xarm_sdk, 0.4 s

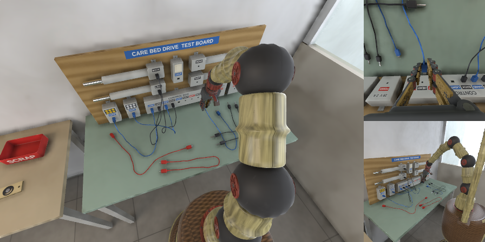R 637 -185 934, 26 -1 -97, 0 100 -1, 17. Base. Head -19 52. Camera 44 165 1648, 58 -20 -79, -32 -95 0
arm.set_servo_cartesian([636.6, -185.2, 933.7, -179.4, 15.1, -179.7])
arm.set_gripper_position(109)
base.move(0.0, 0.0, 0.0)
head.move(-19.0, 51.9)

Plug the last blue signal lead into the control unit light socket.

arm.set_servo_cartesian([667.3, -87.1, 941.6, -179.6, 15.2, -179.9])
arm.set_gripper_position(0)
base.move(-0.1, 0.0, 0.0)
